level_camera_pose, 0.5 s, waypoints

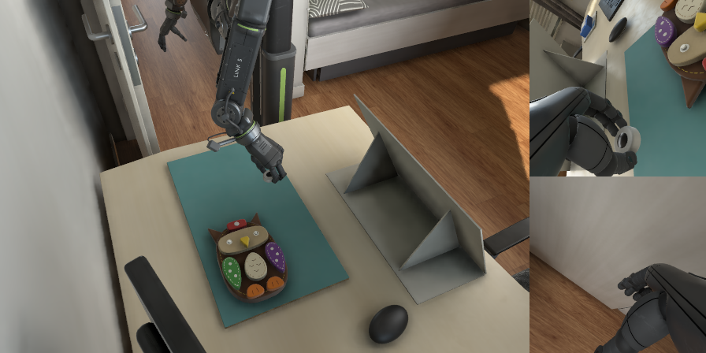R -383 883 1571, 27 96 8, -90 28 -34, 81, tips 13 -10 103, 18 89 104, 3 90 105, -11 90 102, -24 88 86. L 15 727 670, 16 97 19, -77 0 63, 26, tips 12 -19 104, 20 -58 105, 6 -58 105, -9 -35 47, -18 -35 43. Base. Camera 1571, 0 74 67, 100 0 0
R404721643527596508410528466081t500500500i500500500m500500500r500500500l500500500 L504682418516597519423500563026t500500500i500500500m500500500r500500500l500500500 B500500500

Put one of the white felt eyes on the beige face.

L498681393524597504479501598011t501489497i499505498m500506498r501501500l501501501
